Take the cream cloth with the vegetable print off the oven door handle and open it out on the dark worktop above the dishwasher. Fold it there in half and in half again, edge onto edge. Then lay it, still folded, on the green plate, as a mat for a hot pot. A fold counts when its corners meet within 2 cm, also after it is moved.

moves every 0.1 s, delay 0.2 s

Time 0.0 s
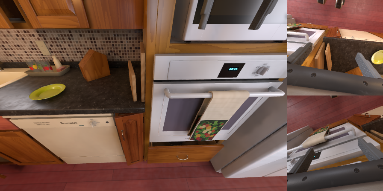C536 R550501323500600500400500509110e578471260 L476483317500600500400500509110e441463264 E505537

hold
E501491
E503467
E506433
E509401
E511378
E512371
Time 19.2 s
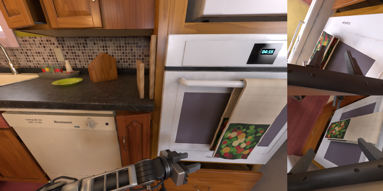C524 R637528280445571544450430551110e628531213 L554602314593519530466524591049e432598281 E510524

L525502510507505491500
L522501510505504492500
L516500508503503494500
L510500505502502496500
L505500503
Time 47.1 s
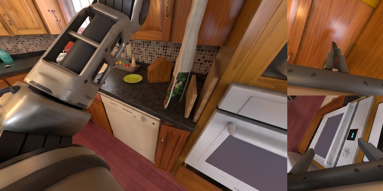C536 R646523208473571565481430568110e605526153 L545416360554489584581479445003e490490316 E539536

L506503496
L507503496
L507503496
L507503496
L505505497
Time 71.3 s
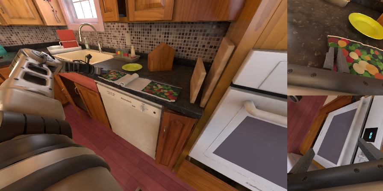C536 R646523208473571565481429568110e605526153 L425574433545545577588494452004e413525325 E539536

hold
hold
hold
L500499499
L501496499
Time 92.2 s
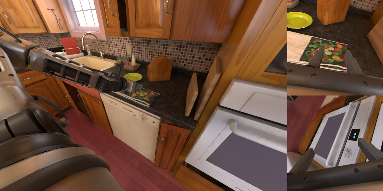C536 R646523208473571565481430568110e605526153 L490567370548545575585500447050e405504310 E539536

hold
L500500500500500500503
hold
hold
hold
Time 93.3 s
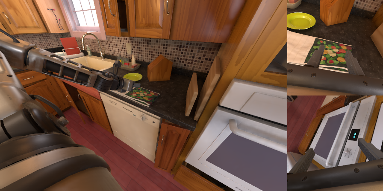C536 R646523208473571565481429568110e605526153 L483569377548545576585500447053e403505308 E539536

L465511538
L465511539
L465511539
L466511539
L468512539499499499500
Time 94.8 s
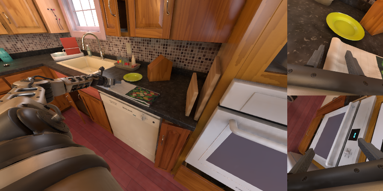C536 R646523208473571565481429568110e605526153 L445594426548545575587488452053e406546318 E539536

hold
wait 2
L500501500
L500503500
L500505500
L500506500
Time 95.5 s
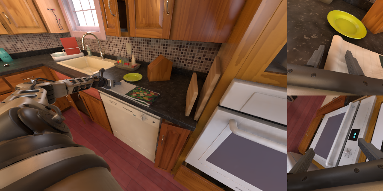C536 R646523208473571565481429568110e605526153 L445596426547545576587488452053e407548318 E539536

L500505500
L500505500
L500506500
L500508500
L500510500
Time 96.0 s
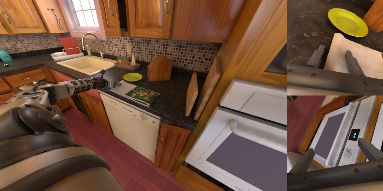C536 R646523208473571565481429568110e605526153 L445598427547545576587488452053e407550318 E539536

L500501500
hold
hold
hold
hold
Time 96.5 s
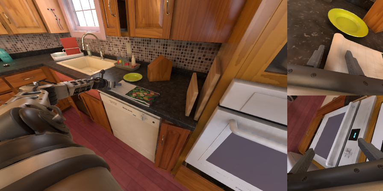C536 R646523208473571565481430568110e605526153 L445598426547545576587488452053e407549318 E539536

hold
L502501499499500500488
L504501498499500500478
L504501498
L504502497500500500490
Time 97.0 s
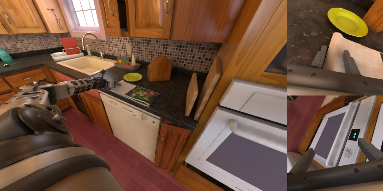C536 R646523208473571565481429568110e605526153 L446598426548545575587487453031e407549318 E539536

L504501497
L504502497500500500490
L504502497
L504502497499501501493
L505503497499501501493
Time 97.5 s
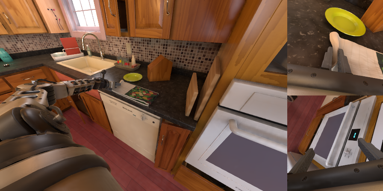C536 R646523208473571565481429568110e605526153 L448598425547545576587488453014e406548317 E539536

L504503497
L503504498
hold
hold
hold
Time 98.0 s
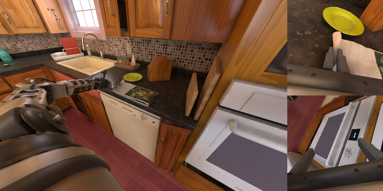C536 R646523208473571565481429568110e605526153 L449597424547545576587488452008e406547317 E539536

L501501498
L502498497
L503493497500501501500
L504487496501502502500
L506480494502502503500
L508475493502502503500
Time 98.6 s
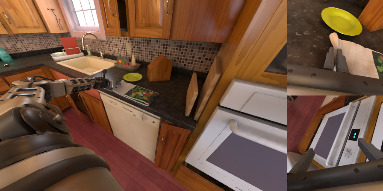C536 R646523208473571565481430568110e605526153 L451594423548546575587489451007e405543317 E539536

L511470492502502503500
L513469491502502504500
L516468489502502504500
L519468488502502503500
L521469487502502503500
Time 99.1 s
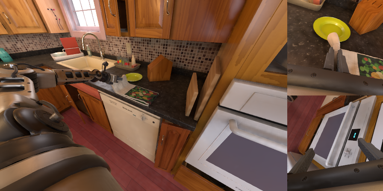C536 R646523208473571565481430568110e605526153 L457579418548546575585497448007e402531315 E539536

L523470486502502503500
L525472485502502503500
L525473485502502503500
L522476487502502502500
L518480488501502502500
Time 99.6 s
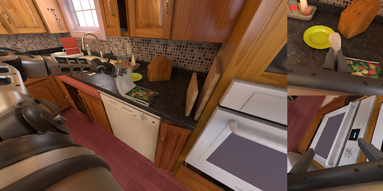C536 R646523208473571565481430568110e605526153 L469563410548546575583504444007e401522313 E539536

L513486491501501501500
L509491494501501501500
hold
hold
hold
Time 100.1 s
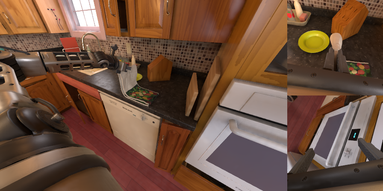C536 R646523208473571565481430568110e605526153 L476556406548546575582508443007e401522312 E539536

L500500500
hold
hold
hold
hold
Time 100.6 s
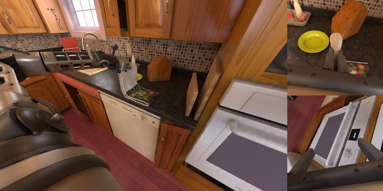C536 R646523208473571565481429568110e605526153 L476556406548546575582507443007e401522312 E539536

hold
hold
hold
hold
L506500497500500501500
L512500493501501502500
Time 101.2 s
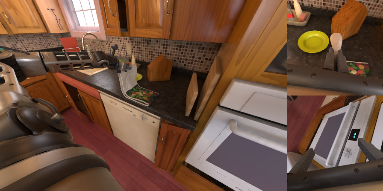C536 R646523208473571565481430568110e605526153 L476556406548546575582507443007e401522312 E539536

L520501488501502503500
L526504484501503504500
L528512482501503505500
L528518482502503505500
L526522483502503504500
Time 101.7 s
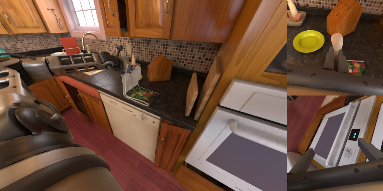C536 R646523208473571565481430568110e605526153 L485558400548547574579512440007e403532316 E539536

L524525485501502504500
L522527486500502504500
L521527486500503503500
L519527487500502503500
L517526489500501502500
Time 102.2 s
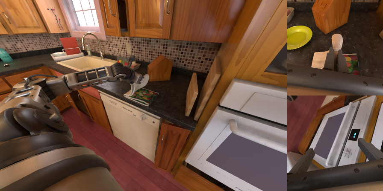C536 R646523208473571565481430568110e605526153 L499571392548550572575520437007e409549319 E539536

L516524490500501501500
L514523491500501501500
L512521491
L511519492499500500500
L510517493
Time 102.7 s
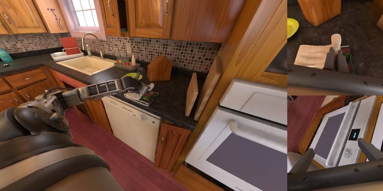C536 R646523208473571565481430568110e605526153 L507584386548551571573522436007e415561319 E539536

L508515495499499500500
L506510496
L504506498500500499500
L502503499
hold
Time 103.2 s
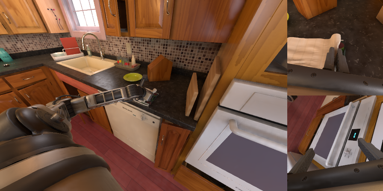C536 R646523208473571565481430568110e605526153 L512591383547552571574521436007e418568318 E539536

hold
hold
L502500498
L503499497
L504499496
L504500497
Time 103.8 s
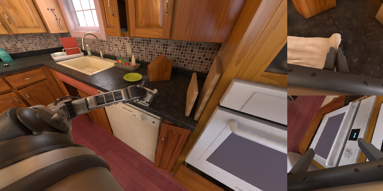C536 R646523208473571565481430568110e605526153 L513592382548552571574520436007e419568318 E539536

L503500498
hold
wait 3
L501500500
L501500499500500500512
L501500499
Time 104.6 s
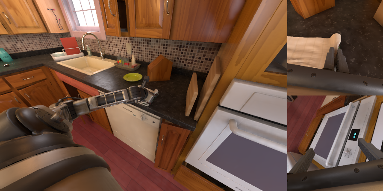C536 R646523208473571565481430568110e605526153 L514592382548552571574520436007e420569318 E539536

L501499497500500500514
L500496494
L498490488500500500506
L495482483
L492473478
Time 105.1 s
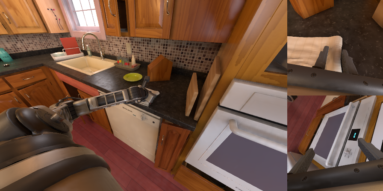C536 R646523208473571565481430568110e605526153 L514591379548552571574520436039e419568318 E539536

L488466476e484475502
L484463479499499500500e481466503
L480463485499498498500e479460500
L478471493498497497500e477456496
L478483501498497496500e476448492
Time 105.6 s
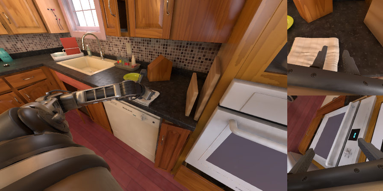C536 R646523208473571565481429568110e605526153 L508574368547552571575519436039e410554318 E539536

L480490506498497494500e480430492
L480494507497496494500e489418489
L475497511496494492500
L474502513496494492500
L478501512497495493500
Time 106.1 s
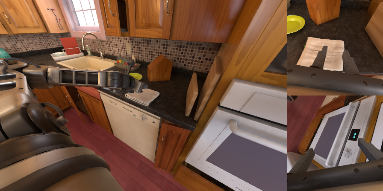C536 R646523208473571565481430568110e605526153 L496566369547550572580509441039e402518313 E539536

L485502508498497496500
L493501504499498498500
hold
hold
L499501505500499500500
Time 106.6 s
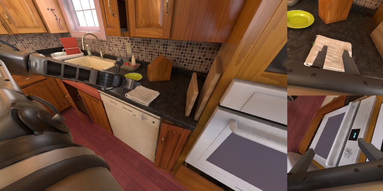C536 R646523208473571565481429568110e605526153 L488567374547549573584499446039e400513308 E539536

L497503513500498500500
L494505523499496501500
L492507532498494501497
L490509541498493501500e505527514
L489509547498492501500e506545515
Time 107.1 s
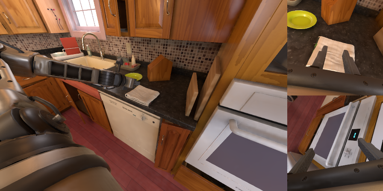C536 R646523208473571565481429568110e605526153 L486568381543550575587499450039e401518312 E539536

L487510548498491501500e506569511
L485511547498491501497e514576509
L488510547498491501500e525563512
L489510548498491501500
L489510548499491501500
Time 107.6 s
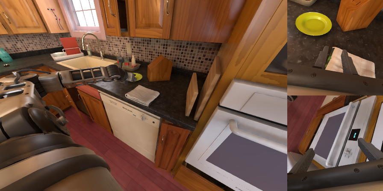C536 R646523208473571565481430568110e605526153 L479574406531554578593499464033e408549318 E539536

L488510549499491501497
L488510549498491501500
L489510548498491501500
L490511542499492501500
L491513536500494501500
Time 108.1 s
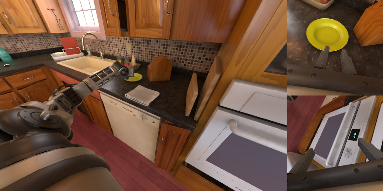C536 R646523208473571565481429568110e605526153 L473581432517558579598499480030e429560328 E539536

L493517527500495501500
L496520519
L498520513
L498518509
L499514505
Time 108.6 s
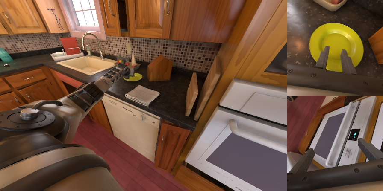C536 R646523208473571565481429568110e605526153 L469590447510560579599499488030e446558334 E539536

L499509503
L500504502
hold
hold
hold
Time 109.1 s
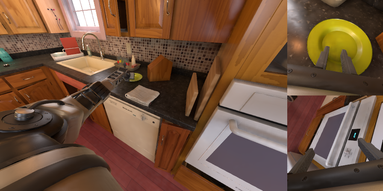C536 R646523208473571565481429568110e605526153 L469596449510559580599500488030e450558335 E539536

L500502501
L501504502
L502504502
L502504502
L501504502
L501505502
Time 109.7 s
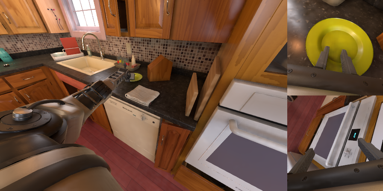C536 R646523208473571565481430568110e605526153 L469598450510559580599500488030e452557335 E539536

L501507502
L500501500500500500500
L499501498499500500500
hold
L499501499
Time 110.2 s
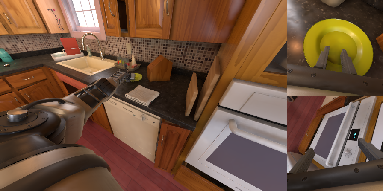C536 R646523208473571565481429568110e605526153 L470598451510558581599500488030e454556336 E539536

hold
hold
L500502499
L498502496
L495503493
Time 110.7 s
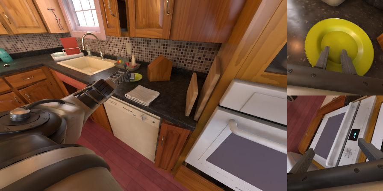C536 R646523208473571565481429568110e605526153 L469598451510559580599500488030e453556336 E539536

L492503490499499500500
L490503487
L489503485
L489503484
L490503485
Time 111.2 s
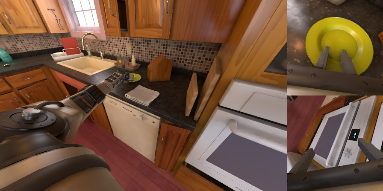C536 R646523208473571565481429568110e605526153 L465598445509559580599500489030e441562332 E539536

L490503485
L489503485
L489503485
L489503485
L489503485
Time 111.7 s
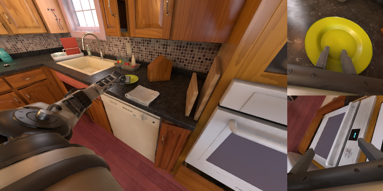C536 R646523208473571565481429568110e605526153 L460598437509559580599500489030e428564326 E539536

L490503485
L490503485
L490503485
L490503485
L491503487
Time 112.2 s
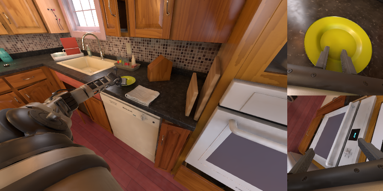C536 R646523208473571565481429568110e605526153 L454598429509559580599500489030e416561321 E539536

L494503491
L497503495
hold
hold
L499500499
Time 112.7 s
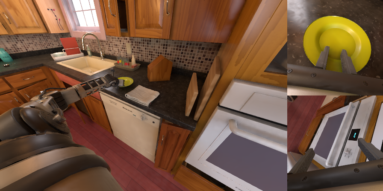C536 R646523208473571565481429568110e605526153 L452598425509559580599500489030e411558318 E539536

L499495499
L500486499500501500500
L502477498501502500503
L506474493501504500500
L510474486502506499510
L513477479504509499500
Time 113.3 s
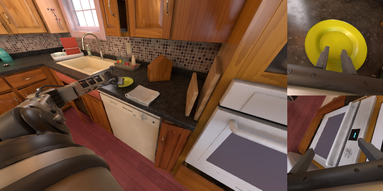C536 R646523208473571565481429568110e605526153 L452591424511559580599500487033e408553318 E539536

L517480475505512498509
Re500501500 L524483471505515498500e494425497
L528485465504517498500
L522485465504516498507
L519487467504514498500
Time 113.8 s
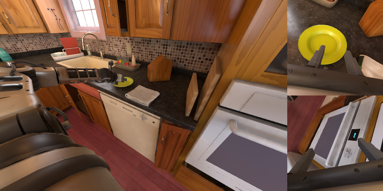C536 R646523208473571565481430568110e605526153 L462580411529552580594500466050e402523314 E539536

L516490474503511498503e490497487
L512493483502508499500
L507496491501505499500
L502499496501502500500
hold
